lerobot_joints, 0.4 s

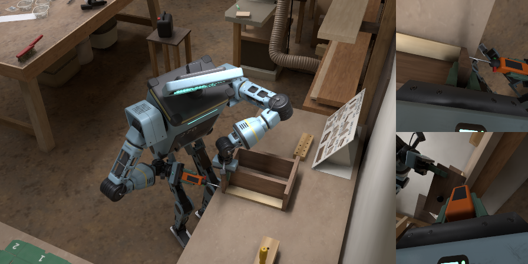R joints 38 49 -110 124 -101 -77 -25, 204 -105 787, 88 48 3, 33 -56 -76, 42. L joints 128 8 -109 115 93 -70 -135, 354 -15 870, 0 0 -100, -86 -52 0, 18. Torso joints 398. Base. Camera 1324 -779 2312, -62 40 -68, 58 81 -5
{"right_j1.pos": 37.6, "right_j2.pos": 48.5, "right_j3.pos": -110.4, "right_j4.pos": 124.1, "right_j5.pos": -100.7, "right_j6.pos": -77.3, "right_j7.pos": -24.5, "right_grip.pos": 38, "left_j1.pos": 128.4, "left_j2.pos": 8.4, "left_j3.pos": -108.9, "left_j4.pos": 114.8, "left_j5.pos": 92.7, "left_j6.pos": -69.9, "left_j7.pos": -134.7, "left_grip.pos": 16, "t1.pos": 397.6, "forward.pos": 0.0, "left.pos": 0.0, "turn_left.pos": 0.0}

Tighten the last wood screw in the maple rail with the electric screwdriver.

{"right_j1.pos": 38.5, "right_j2.pos": 48.0, "right_j3.pos": -109.7, "right_j4.pos": 124.4, "right_j5.pos": -99.3, "right_j6.pos": -76.2, "right_j7.pos": -24.1, "right_grip.pos": 29, "left_j1.pos": 128.6, "left_j2.pos": 7.4, "left_j3.pos": -108.9, "left_j4.pos": 115.4, "left_j5.pos": 92.5, "left_j6.pos": -69.9, "left_j7.pos": -133.2, "left_grip.pos": 0, "t1.pos": 397.7, "forward.pos": 0.2, "left.pos": 0.0, "turn_left.pos": 0.0}
